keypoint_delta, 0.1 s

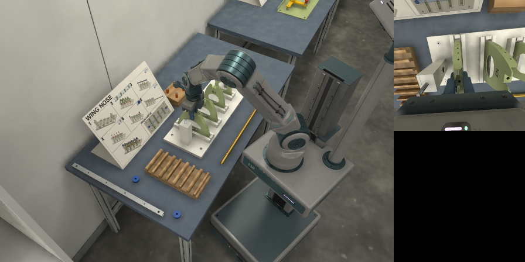R -16 1117 985, 0 100 -1, 51 1 86, 16. Base. Camera 1255, 0 78 62, 100 0 0

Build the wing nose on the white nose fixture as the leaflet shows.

R501500499508500514492500487
